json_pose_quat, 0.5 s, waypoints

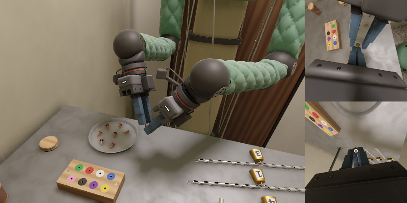R 633 -229 124, 50 35 -79, -85 38 -37, 21. L 649 -211 108, 8 -60 -80, -85 38 -37, 3. Camera 1045 -149 479, -81 -12 -57, -19 98 5
{"right": {"position": [0.633, -0.229, 0.124], "rotation": [0.325, -0.557, 0.764, -0.007], "gripper": 0.021}, "left": {"position": [0.649, -0.211, 0.108], "rotation": [0.119, 0.471, -0.823, 0.294], "gripper": 0.003}}

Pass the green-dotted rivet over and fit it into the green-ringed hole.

{"right": {"rotation": [0.326, -0.557, 0.764, -0.007], "gripper": 0.000}, "left": {"position": [0.649, -0.210, 0.108], "gripper": 0.000}}
